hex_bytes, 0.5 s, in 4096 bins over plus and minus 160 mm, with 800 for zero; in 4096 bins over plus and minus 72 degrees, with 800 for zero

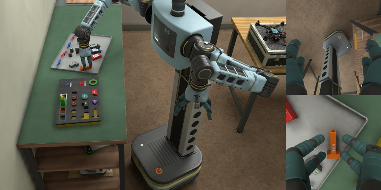R -303 1154 1447, 0 100 0, 31 0 -95, 30, tips 19 -23 131, 19 23 131, -19 23 131, -19 -23 131. L 222 872 814, 0 100 0, -99 0 15, 112, tips 19 66 131, 19 -66 131, -19 -66 131, -19 66 131. Base. Camera 2046, 2 70 72, 100 -3 0

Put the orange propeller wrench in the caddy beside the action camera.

80980285E800800800BBE800800800800800800800800800800800800800800800800800800000800800800800800800800800800800800800800800800
